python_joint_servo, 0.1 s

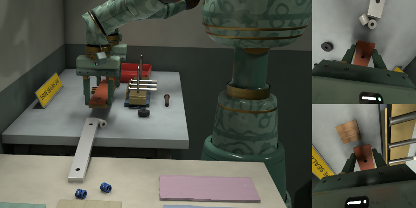R joints 27 4 -40 66 49 -101 -25, 426 -92 850, 1 0 -100, -100 0 -1, 50. L joints 45 20 -79 69 75 -83 -15, 426 131 850, 0 0 -100, 100 0 0, 50. Torso joints 508. Base. Camera 249 1390 1202, 2 -96 -27, -100 -2 3
right.servo_j([0.469, 0.065, -0.700, 1.149, 0.864, -1.754, -0.433])
right.gripper.move(0.050)
left.servo_j([0.790, 0.358, -1.371, 1.210, 1.301, -1.445, -0.258])
left.gripper.move(0.050)
torso.move(0.508)
base.move(0.000, 0.000, 0.000)

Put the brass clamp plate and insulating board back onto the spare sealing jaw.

right.servo_j([0.463, 0.069, -0.687, 1.201, 0.883, -1.819, -0.400])
right.gripper.move(0.040)
left.servo_j([0.801, 0.382, -1.364, 1.261, 1.325, -1.477, -0.236])
left.gripper.move(0.040)
